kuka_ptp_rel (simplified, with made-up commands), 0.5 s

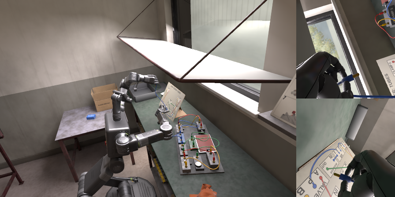R joints 96 -5 -91 80 32 -29 -21, 558 287 110, 87 35 -34, -38 92 -4, 4, tips 17 33 107, 18 61 108, 6 43 74, -10 40 66, -22 39 60. L joints 151 47 -81 112 78 -87 -13, 461 207 459, 74 53 -41, -58 81 0, 1, tips 18 -34 106, 19 -56 107, 6 -45 62, -10 -43 56, -22 -42 51. Torso joints 175. Base. Camera 65 -1259 1025, 18 89 -42, 96 -26 -13

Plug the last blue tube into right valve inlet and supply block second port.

R: GRIP(0.3)
R: SET_thumb({thumb_x 1.5, thumb_y 12.9, thumb_z -8.6})
R: SET_index({index_x 3.4, index_y -14.2, index_z -8.7})
R: SET_middle({middle_x 0.0, middle_y -0.1, middle_z -2.7})
R: SET_ring({ring_x 0.0, ring_y 0.0, ring_z -3.0})
R: SET_little({little_x 0.9, little_y 0.6, little_z -2.7})
L: GRIP(0.5)
